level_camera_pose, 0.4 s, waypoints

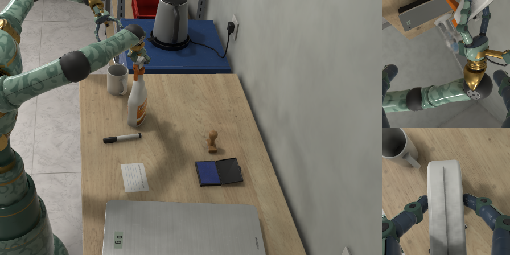R -52 1061 1585, 13 87 48, 97 0 -26, 23, tips 0 -17 96, 0 17 97. L -161 1003 1647, 47 31 -83, 80 -53 26, 78, tips 0 44 96, 0 -44 97. Camera 1314, 7 64 76, 99 -11 0
R487765646513587548597500474023t500500500i500500500 L460751662547531417580447526078t500500500i500500500

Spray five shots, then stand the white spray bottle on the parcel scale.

R487765646513587548597500474003t500532479i500459465 Lt500501500
